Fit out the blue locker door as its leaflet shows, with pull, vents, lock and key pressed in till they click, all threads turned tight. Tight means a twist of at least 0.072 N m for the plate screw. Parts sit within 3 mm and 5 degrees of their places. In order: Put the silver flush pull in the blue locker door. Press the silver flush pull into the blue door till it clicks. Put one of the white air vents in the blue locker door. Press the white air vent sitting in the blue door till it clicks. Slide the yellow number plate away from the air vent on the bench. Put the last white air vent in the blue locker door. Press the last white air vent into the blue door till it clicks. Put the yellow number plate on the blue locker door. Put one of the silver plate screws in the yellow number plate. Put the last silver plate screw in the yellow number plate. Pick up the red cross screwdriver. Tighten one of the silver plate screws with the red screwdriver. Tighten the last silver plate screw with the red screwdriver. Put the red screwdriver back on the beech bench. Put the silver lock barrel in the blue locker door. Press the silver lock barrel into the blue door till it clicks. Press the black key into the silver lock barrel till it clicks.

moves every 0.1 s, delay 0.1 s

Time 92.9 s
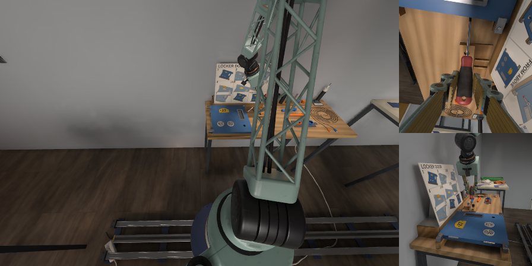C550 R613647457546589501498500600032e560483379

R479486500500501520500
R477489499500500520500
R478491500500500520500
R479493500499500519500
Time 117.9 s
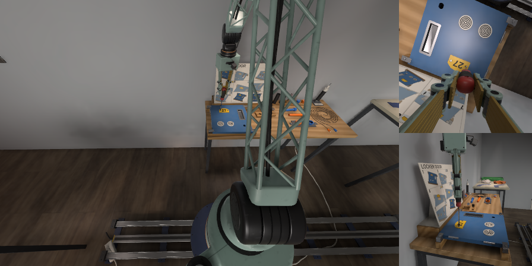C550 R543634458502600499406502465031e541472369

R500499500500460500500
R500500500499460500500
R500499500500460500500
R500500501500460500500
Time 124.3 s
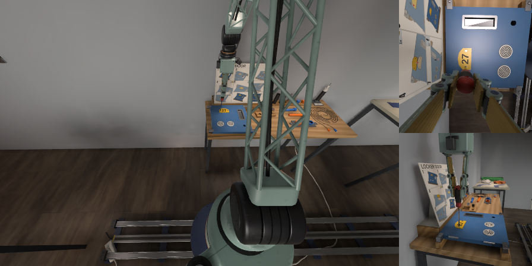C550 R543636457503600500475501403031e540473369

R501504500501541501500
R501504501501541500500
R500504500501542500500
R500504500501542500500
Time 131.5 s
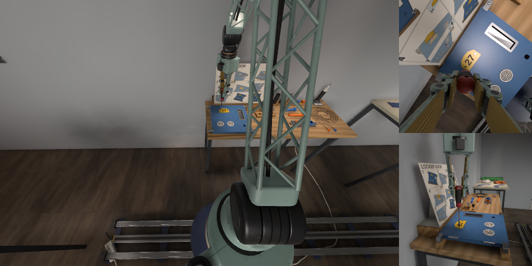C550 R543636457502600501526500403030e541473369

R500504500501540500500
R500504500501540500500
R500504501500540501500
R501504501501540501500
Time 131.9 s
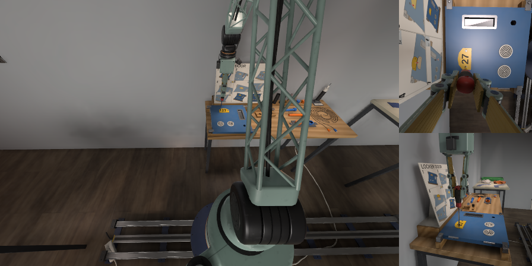C550 R543636457502600500474501403030e541473369

R500504501501541500500
R500504500501542500500
R500504501501542500500
R501504500501541501500
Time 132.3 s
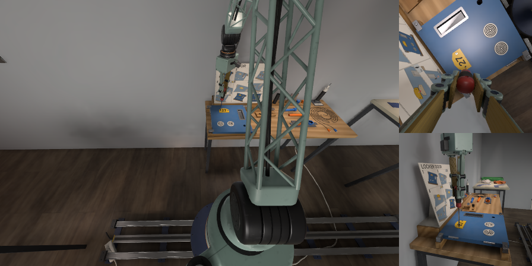C550 R543636458502600499423501436030e540473370

R501504501501542500500
R501504500501533500500
R500504500501516500500
hold
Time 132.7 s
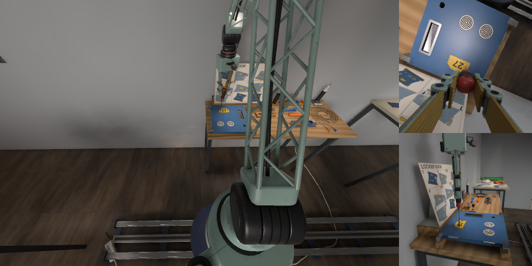C550 R543636458502600499403501475030e541474370

hold
hold
R501499500
R501495500501498500500
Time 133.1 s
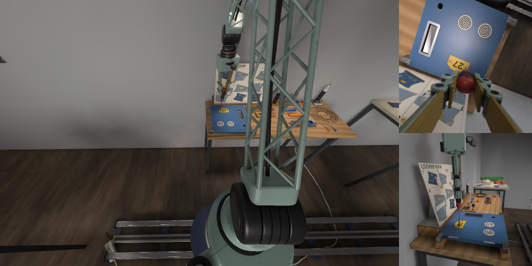C550 R543636457502600498403501475030e541474370

R500494500500483500500
R500496500500467500500
R500499501500461500500
R500500500500460500500
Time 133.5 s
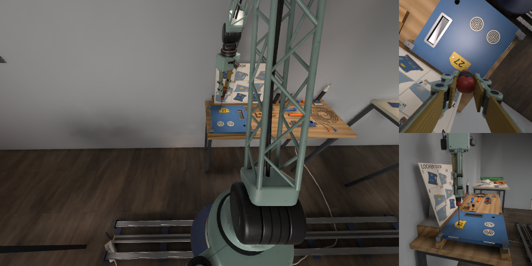C550 R543634458502600500426501433030e541473369

R500500500500460500500
R500500500500460500500
R500500499500460500500
R499500499500461500500
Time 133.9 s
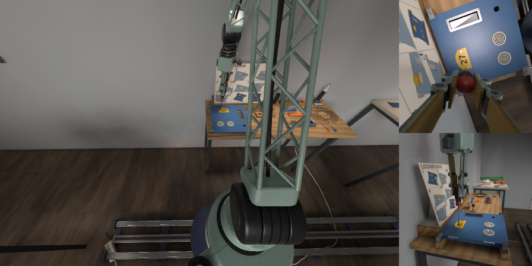C550 R543634457502600501478501402030e541472368

R500500500500461500500
R500499500500461500500
R500500500500461500500
R500500500500462500500
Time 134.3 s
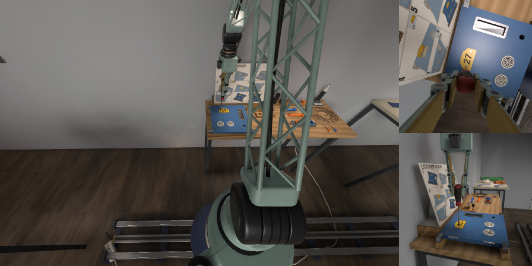C550 R543634457501600502529502404030e541471367

R500500500500462500500
R500499499499461500500
R500499499500461500500
R500500500500462500500
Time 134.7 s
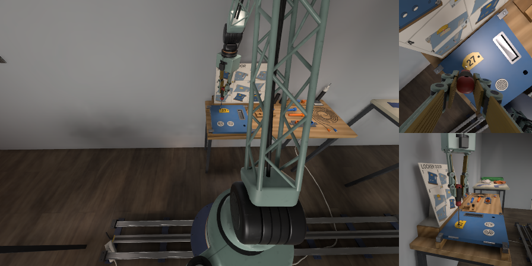C550 R543634457500600502578501437030e542471367

R500500500500462500500
R500500500500461500500
R501500500500461500500
R501500500500461500500
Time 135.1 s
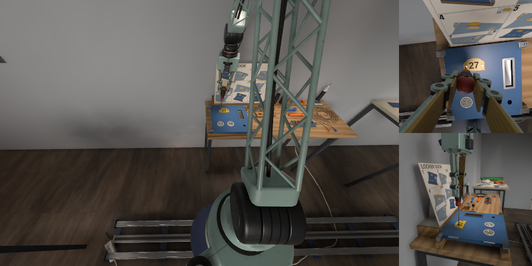C550 R543634457499600502600501491030e542471367

R500500500499461500500
R500500500500461500500
R500500500500461500500
R500500500500461500500
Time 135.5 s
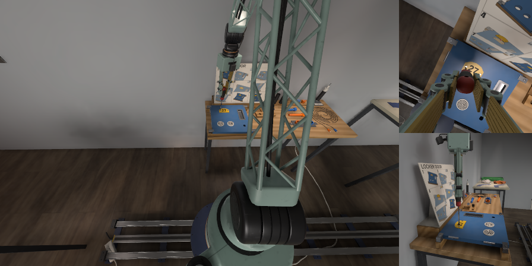C550 R543634457498600501583501555030e543472368

R500500500500460500500
R500500500500460500500
R500500500500460500500
R500500501500460500500
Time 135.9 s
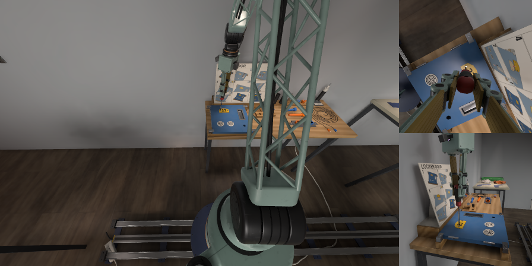C550 R543634457498600499544501590030e543472368

R500500501500459500500
R500500500500459500500
R500500500500460500500
R500501500500469500500
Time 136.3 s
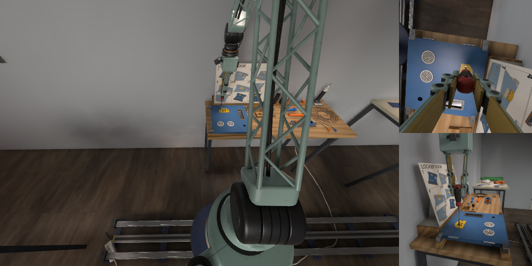C550 R543635457499600498483501599030e542473369

R500505500500485500500
R501506500
R501505500
hold
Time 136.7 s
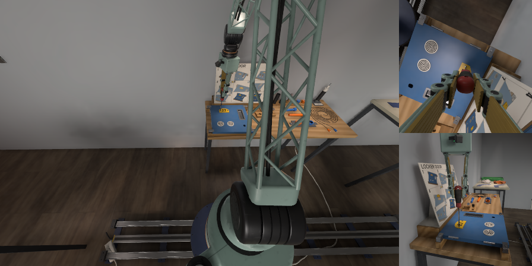C550 R543636458498600498470501595031e542474370

hold
R500504500500517499500
R500504499500534500500
R500504499500541500500
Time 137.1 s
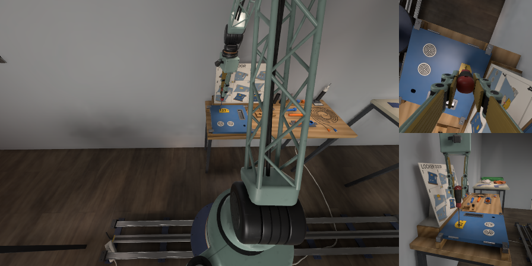C550 R543636457498600499494501600030e543474370

R500504499500541500500
R499504500500541500500
R499504500500542500500
R500504500499542500500
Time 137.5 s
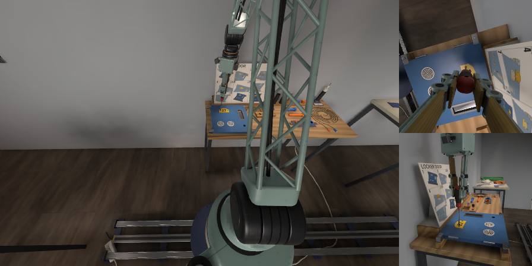C550 R543636457498600500560501580030e543473369

R500504500500541500500
R500504500500541501500
R499504500500541501500
R499504501499540500500
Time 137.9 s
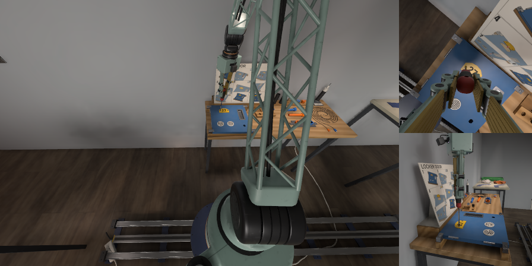C550 R543636457498600501592501539030e542472369

R499504500500531500500
R500504499500520501500
R500504500500516501500
R500504500500515501500
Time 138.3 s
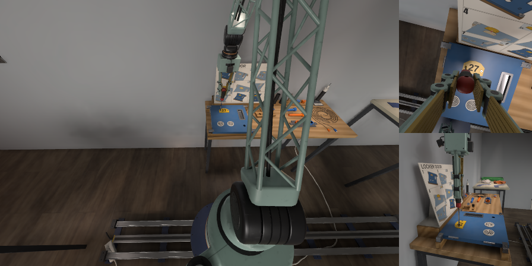C550 R543636457499600501600501503030e542472368

R500500500500497500500
hold
hold
hold
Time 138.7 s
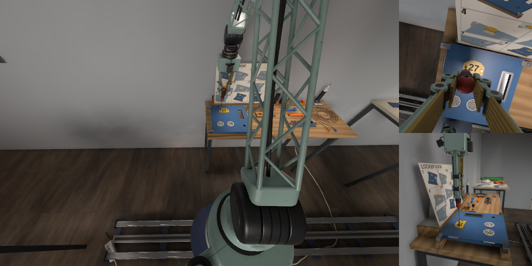C550 R543636457499600501600501509030e542472368

hold
R499502500500509500500
R499504500500517500500
R499504500500521501500
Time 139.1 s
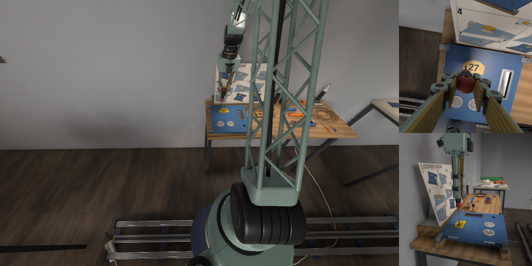C550 R543636457500600502600500497030e542472369

R500504500500521501500
R500500500500494500500
hold
hold
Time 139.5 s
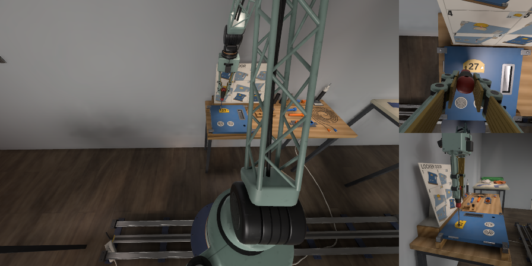C550 R543636457500600501600500495031e542472368

hold
hold
R500500500500497501500
R500499500500495501500
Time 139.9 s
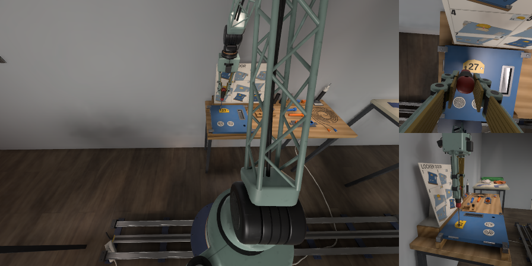C550 R543636457499600501600501497031e542472368

R500496500500496501500
R500492500500496501500
R501489500500491501500
R502487500500483501500
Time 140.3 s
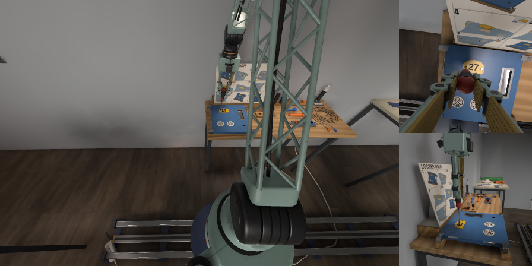C551 R543636457499600501600501507030e542472368

R505486500500473501500
R507485500500466500500
R508484500500463499500
R507490499500462499500
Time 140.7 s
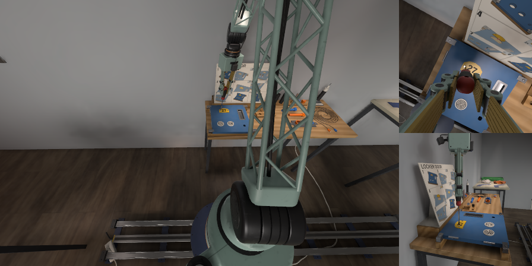C550 R546631458497600501584502555031e544471367

R507502500500462499500
R507501499499462500500
R507499499500462500500
R507500500500462500500
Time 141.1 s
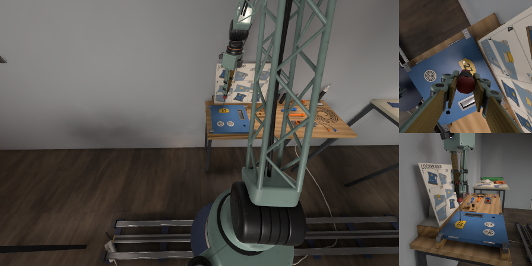C550 R549631457498600499546502589031e546471367

R507499500500462499500
R508498501500462499500
R507498500500462500500
R507498500500462500500
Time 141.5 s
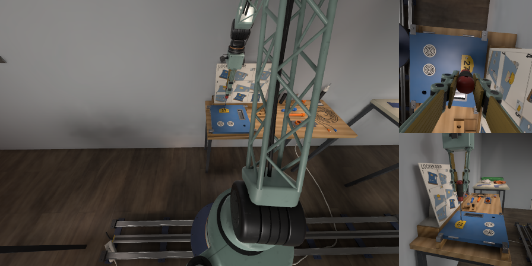C550 R552631457499600498482502598031e547472367

R508499500500462500500
R508498500500462500500
R507498500500462500500
R507498500500462500500
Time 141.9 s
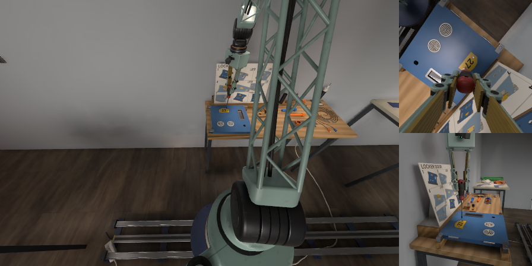C550 R556630458500600498431501572031e548472367

R507499500500463499500
R506500500500466500500
R504505500500475500500
R503511501500484500500
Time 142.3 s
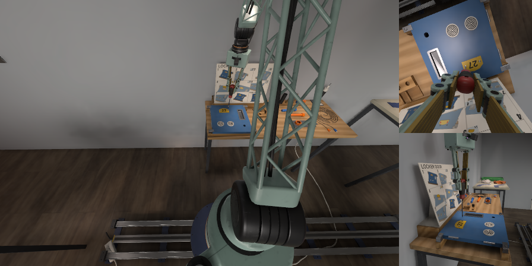C550 R558630458501600498408501538031e549472368

R501510501500492500500
hold
R500499499
hold
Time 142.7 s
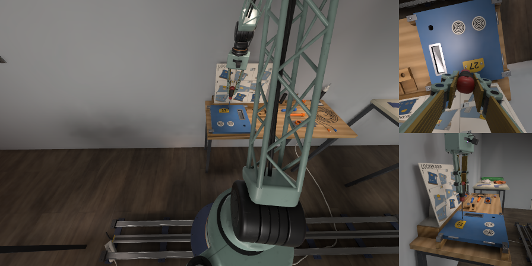C550 R558633458501600498405501531031e549473369

hold
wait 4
R499503500
R499507501
R500508501
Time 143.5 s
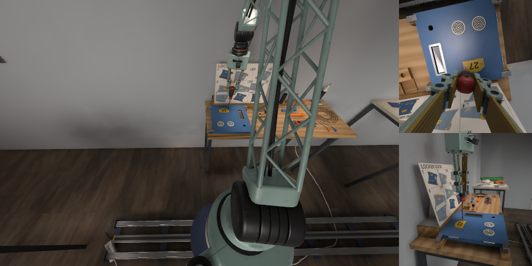C550 R558634458501600498405501532031e549474370

R500506500
R501505499501500500500
hold
hold
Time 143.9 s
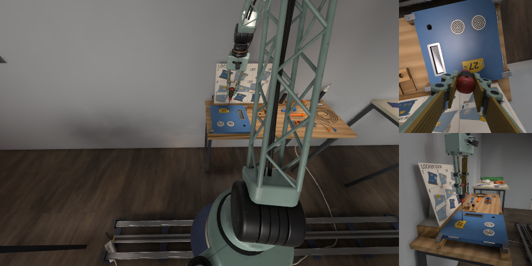C550 R558635458500600498405501532031e550474370

hold
R500504500500517500500
R500504500500534500500
R500504500500540500500
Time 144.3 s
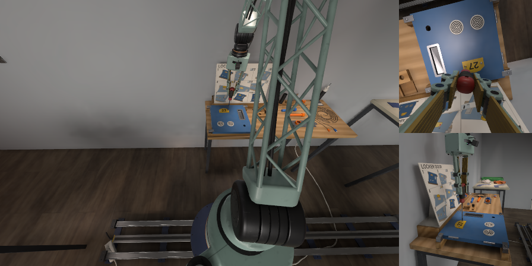C550 R558635458500600498416501554031e550474370

R500504499500541500500
R500504499500541500500
R500504499500541500500
R500504499500541500500
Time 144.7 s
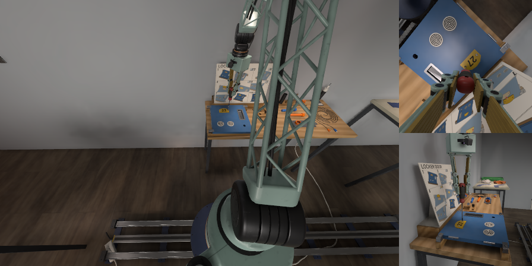C550 R558635458499600499455501589031e550474370

R500504499500541500500
R500504500500541501500
R500504500500541501500
R499504500500541501500
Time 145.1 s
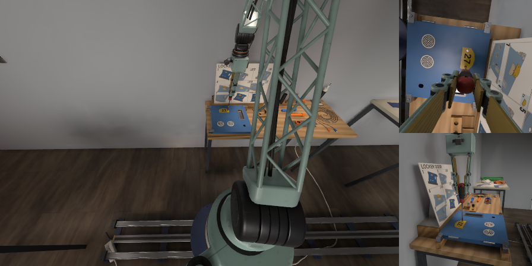C550 R558635458499600500523501597031e550473369

R499504499500541500500
R499504499500541501500
R500504499500541501500
R500504499500541501500
